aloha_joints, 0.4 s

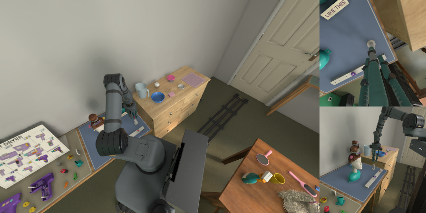R joints -11 71 65 95 -6 23 -51, 407 -305 117, 0 0 -100, -25 -97 0, 31. Torso joints 913. Base. Camera -31 99 980, 24 -56 -79, -92 -39 0
[-0.189, 1.234, 1.136, 1.659, -0.111, 0.406, -0.882, 0.24, 0.913, 0.000, 0.000, 0.000]

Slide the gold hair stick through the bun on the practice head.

[-0.191, 1.236, 1.137, 1.660, -0.110, 0.402, -0.881, 0.00, 0.913, 0.000, 0.000, 0.000]
